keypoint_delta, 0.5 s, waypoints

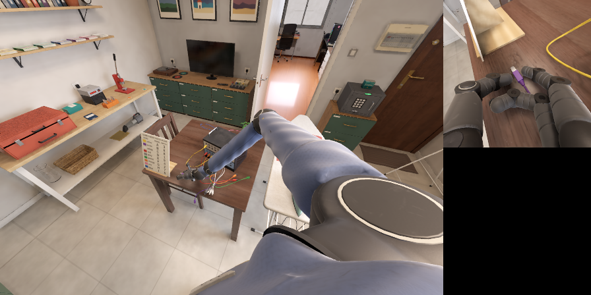R -290 969 716, -58 66 47, 76 23 62, 0, tips 0 -20 169, 15 17 178, -15 -25 119. Base. Camera 1731, 0 69 72, 100 0 0

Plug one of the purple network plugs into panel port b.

R501504500500499500500499500t500500500i500499500m500500500 B500500500
